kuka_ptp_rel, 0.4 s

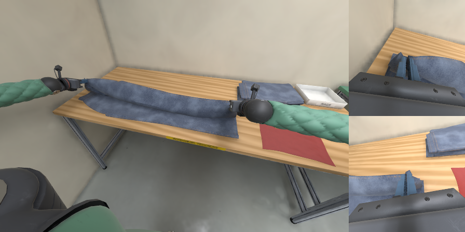R joints 86 47 -96 128 -159 64 -98, 757 -70 930, 84 26 -48, 30 -95 0, 4. L joints 78 102 -93 101 45 -6 46, 678 850 928, 94 9 -34, 10 -99 0, 7. Torso joints 573. Base. Head 20 42. Camera 137 33 1338, 69 25 -67, 34 -94 0

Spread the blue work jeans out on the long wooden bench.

R: PTP_REL {A1 -2.02, A2 0.97, A3 -2.09, A4 3.75, A5 -1.84, A6 2.69, A7 1.99}
R: GRIP(1.5)
L: PTP_REL {A1 -2.42, A2 1.96, A3 -1.27, A4 1.66, A5 0.12, A6 0.91, A7 -0.60}
L: GRIP(7.6)
SET_torso({t1 -1.7})
